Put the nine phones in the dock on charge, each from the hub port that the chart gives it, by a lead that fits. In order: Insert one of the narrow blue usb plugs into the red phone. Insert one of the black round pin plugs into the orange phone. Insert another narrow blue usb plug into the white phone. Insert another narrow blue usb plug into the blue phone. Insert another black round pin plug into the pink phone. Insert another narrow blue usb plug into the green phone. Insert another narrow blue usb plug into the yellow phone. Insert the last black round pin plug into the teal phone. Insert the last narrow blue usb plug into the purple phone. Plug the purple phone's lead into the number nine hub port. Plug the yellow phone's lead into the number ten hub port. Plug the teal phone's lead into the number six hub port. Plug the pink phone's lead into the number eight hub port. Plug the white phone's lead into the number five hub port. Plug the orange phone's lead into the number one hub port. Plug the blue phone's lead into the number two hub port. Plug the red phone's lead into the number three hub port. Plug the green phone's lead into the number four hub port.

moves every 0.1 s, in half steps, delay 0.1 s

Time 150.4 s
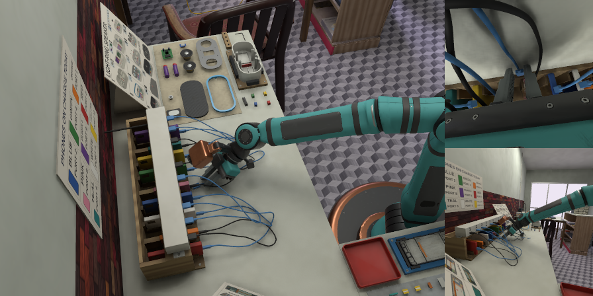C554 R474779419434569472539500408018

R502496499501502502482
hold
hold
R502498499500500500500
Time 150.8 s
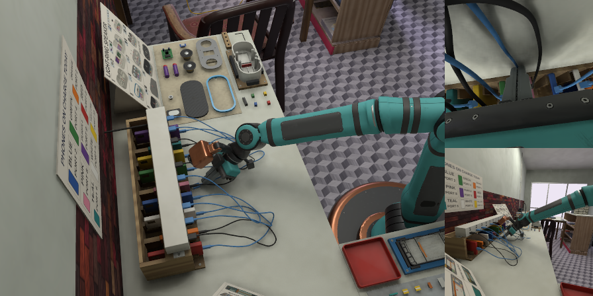C554 R474779419433569472539500408000

hold
hold
R504496499
hold
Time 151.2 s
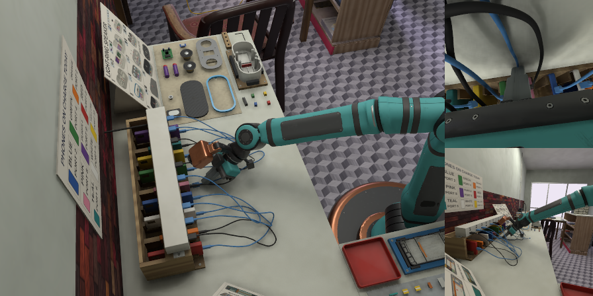C554 R474779419433569472539500408000

hold
hold
hold
hold
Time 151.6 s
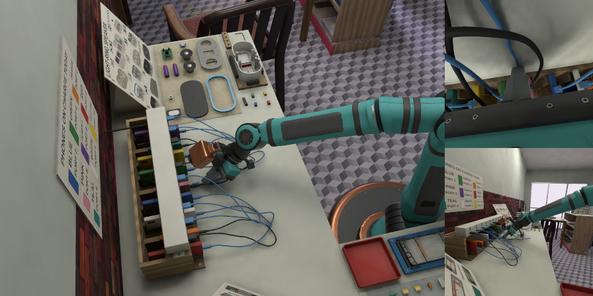C554 R474779419433569472539500408000

hold
R502496499500500500518
hold
R502490499
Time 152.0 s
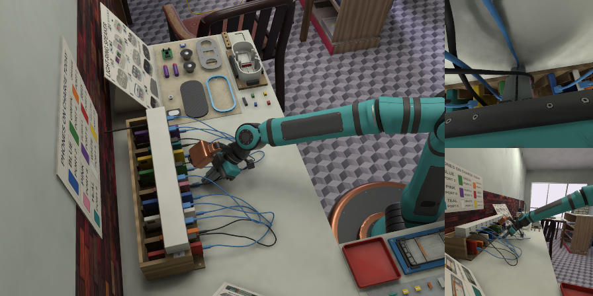C554 R474779419434569472539500408012

R502482499
R502476499
R502476499
R502482499
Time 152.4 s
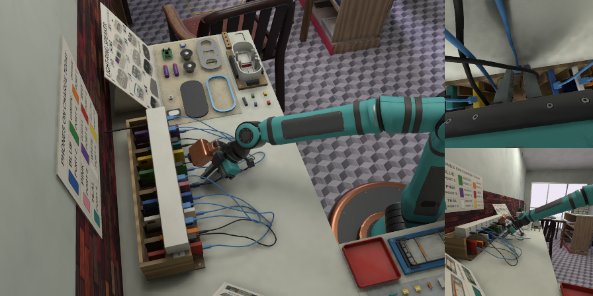C554 R474777419434569472539500408018

hold
hold
hold
R499498496500502500497
R494502496500504500500
